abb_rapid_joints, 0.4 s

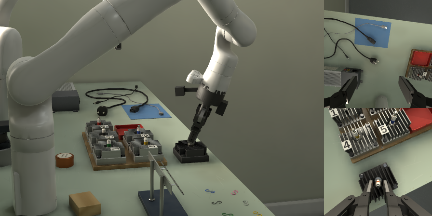R joints -4 55 -34 77 13 66 121, 524 -140 71, -29 17 -94, 52 85 0, 23. L joints -32 15 -35 101 9 66 174, 432 357 260, 0 0 -100, 0 -100 0, 85. Camera -68 -1459 511, 34 91 -25, 94 -35 1
T_ROB_R: MoveAbsJ [-3.7,55.4,-34.4,77.2,13.4,66.5,121.0], vmax, fine, tool0;
T_ROB_R: g_MoveTo 23.0;
T_ROB_L: MoveAbsJ [-32.1,15.0,-34.9,101.4,9.3,66.5,174.4], vmax, fine, tool0;
T_ROB_L: g_MoveTo 85.4;

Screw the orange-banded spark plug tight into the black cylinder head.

T_ROB_R: MoveAbsJ [4.4,45.9,-29.6,92.3,25.9,50.2,115.1], vmax, fine, tool0;
